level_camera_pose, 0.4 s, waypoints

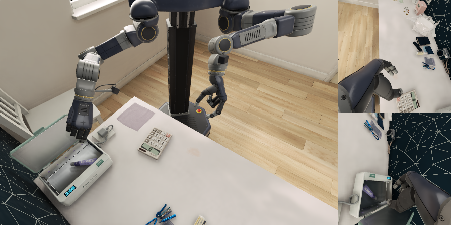R -340 559 368, -48 87 -14, 27 0 -96, 22, tips 15 21 124, 15 73 126, 7 43 74, -10 41 66, -21 39 59. L 120 517 445, -66 65 -38, -75 -51 43, 45, tips 15 -17 125, 23 -77 125, 6 -77 125, -10 -40 66, -21 -39 60. Camera 753, -1 77 64, 100 2 0
R415640342452587486527500404022t500500500i500500500m500500500r500500500l500500500 L530629361434565462425449543045t500500500i500500500m500500500r500500500l500500500

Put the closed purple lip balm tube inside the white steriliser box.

done
